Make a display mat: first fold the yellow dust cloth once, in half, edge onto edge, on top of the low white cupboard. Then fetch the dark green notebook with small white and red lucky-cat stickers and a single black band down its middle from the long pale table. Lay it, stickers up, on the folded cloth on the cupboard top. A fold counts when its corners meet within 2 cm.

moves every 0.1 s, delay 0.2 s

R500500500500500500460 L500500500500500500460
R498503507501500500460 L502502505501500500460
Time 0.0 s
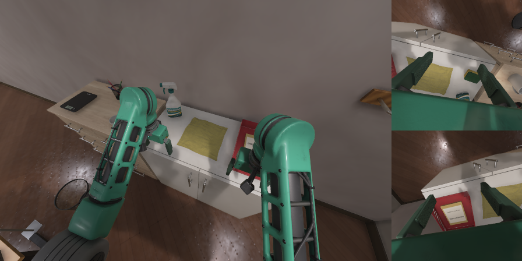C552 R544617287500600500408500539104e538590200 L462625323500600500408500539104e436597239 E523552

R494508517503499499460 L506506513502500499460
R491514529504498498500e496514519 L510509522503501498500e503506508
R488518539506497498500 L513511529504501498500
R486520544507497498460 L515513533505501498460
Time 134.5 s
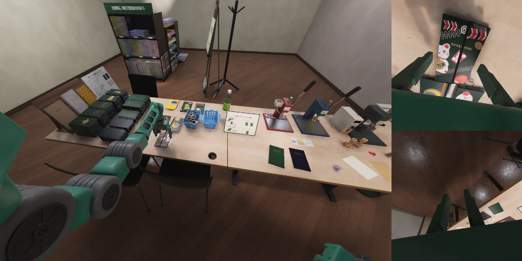C546 R589633245516598513436500577030e516615183 L442686415500600500402500518104e434607321 E562546

L500503500
L500505500
L500506500
L499505500
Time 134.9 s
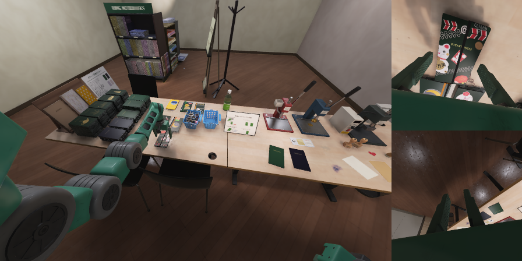C546 R589633245516598513436500577030e516615183 L442687415500600500402500518104e434607321 E562546

L499505500
L500506500
L500507500
L500506500
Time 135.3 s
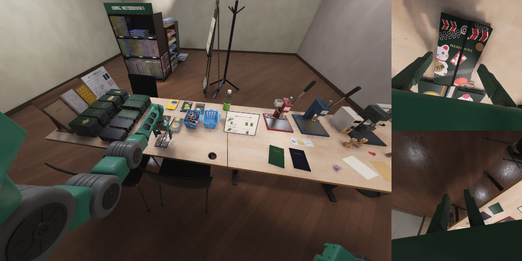C546 R589633245516598513436500577030e516615183 L442689415500600500402500518104e434607322 E562546

L500505500
L500506500
L500506500
L500506500
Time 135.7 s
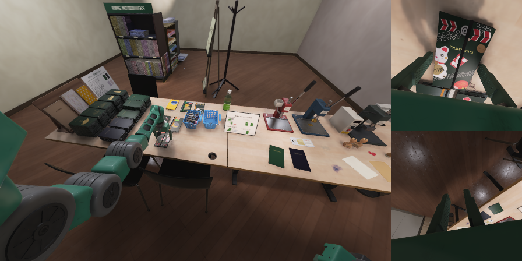C546 R589633245516598513436500577030e516615183 L442692415500600500402500518104e434607322 E562546

L500506500
L500500500
hold
hold
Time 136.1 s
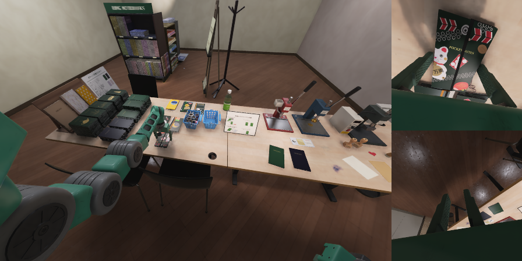C546 R589633245516598513436500577030e516615183 L442693415500600500402500518103e434607323 E562546

hold
hold
hold
L501501500500500500483
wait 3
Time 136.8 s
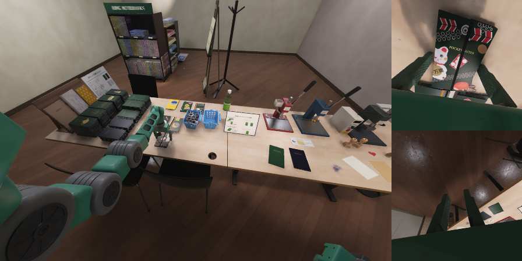C546 R589633245516598513436500577030e516615183 L442693415500600500402500518104e434607323 E562546

hold
L500500500
hold
hold
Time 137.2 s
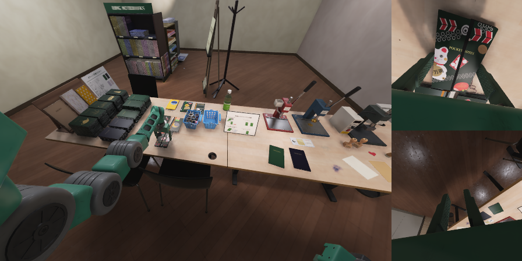C546 R589633245516598513436500577030e516615183 L442693415500600500402500518095e434607323 E562546

L500495500500500500490
L500489499
L499484499
L499481499
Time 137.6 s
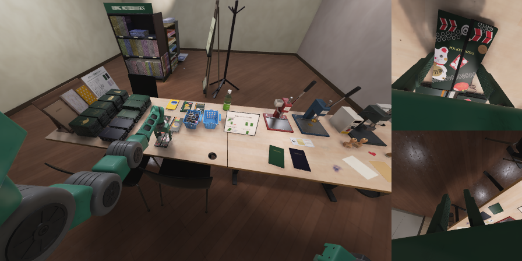C546 R589633245516598513436500577030e516615183 L442691414500600500402500518094e434608322 E562546

L499480500
L500481500499502500500
L500482500499505500500
L500482500500507500500
